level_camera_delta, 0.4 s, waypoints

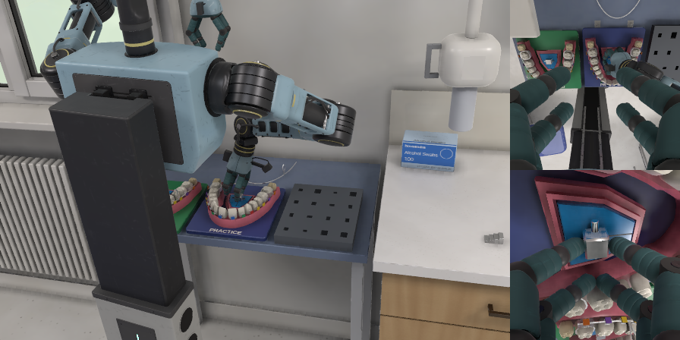R -131 859 1353, -30 95 -6, -27 -15 -95, 19, tips 18 -16 130, 19 19 131, -19 9 129, -19 -7 129. L -160 451 1487, 1 100 -4, 96 -2 -28, 37, tips 19 25 131, 19 -28 131, -19 -28 131, -19 29 131. Base. Camera 913, -4 50 86, 100 8 0

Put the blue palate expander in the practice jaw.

R507473508501493499512t500492500i500504500m500513501r500485501 L530597560485452493483t500495500i500509499m500509499r500491499 B500500500
